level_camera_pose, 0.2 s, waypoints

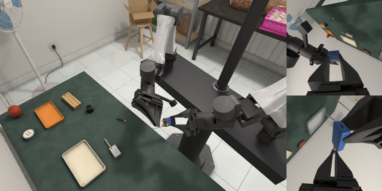R 56 542 355, -4 11 -99, 49 -86 -11, 6. L 120 561 383, -92 35 16, 12 66 -74, 29. Camera 741, 1 74 67, 100 -1 0
R514636339496511401549414489006 L530640346408535516512566426029

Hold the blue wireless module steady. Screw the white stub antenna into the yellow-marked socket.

R514635338488523403556421474000 L530640345407535514513565425024
